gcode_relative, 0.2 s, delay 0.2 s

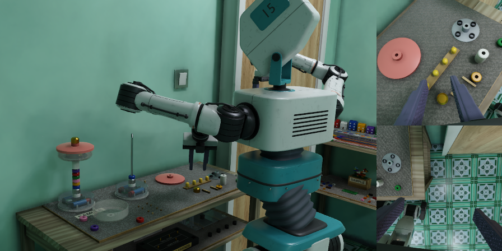R 420 -320 317, 0 0 -100, 0 -100 0, 128. L 398 71 109, 41 -29 -87, -58 -82 0, 42. Base. Camera -855 1059 621, 78 -58 -21, -59 -81 3

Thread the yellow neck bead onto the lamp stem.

T2 G91 G1 X-12.5 Y-28.5 Z-15.0 A0.1 B0.0 C-11.4 S42.1
